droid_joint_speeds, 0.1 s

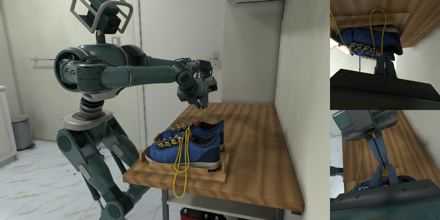R joints 91 40 -94 93 -66 46 -50, 532 -43 174, 17 70 -70, 98 -3 21, 18. L joints 79 32 -78 93 94 -50 -42, 533 -14 169, 22 -70 -68, 95 0 31, 4. Torso joints 312. Base. Camera 802 -1015 435, -39 88 -27, 92 40 -3

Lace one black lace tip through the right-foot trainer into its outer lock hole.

[0.00, 0.00, 0.00, 0.00, 0.00, 0.00, 0.00, 1.00, 0.00, 0.00, 0.00, 0.00, 0.00, 0.00, 0.00, 1.00, 0.000, 0.000, 0.000, 0.00]
